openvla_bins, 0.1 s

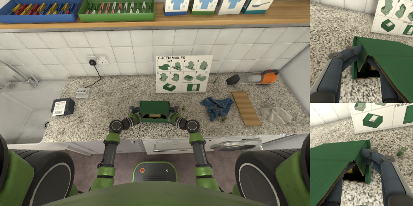R 95 45 873, -20 -42 89, 98 -3 20, 0, tips 0 -6 143, 12 8 145, -12 10 145. L -99 44 874, 20 -43 88, 98 3 -21, 0, tips 0 6 143, 12 -7 145, -12 -10 145. Base. Head 0 60. Camera 895, 0 -50 -87

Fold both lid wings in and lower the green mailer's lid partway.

128 128 128 128 128 128 0 128 128 128 128 128 128 128 128 128 128 128 128 128 128 128 0 128 142 136 128 112 135 128 118 132 128 128 128 128 128
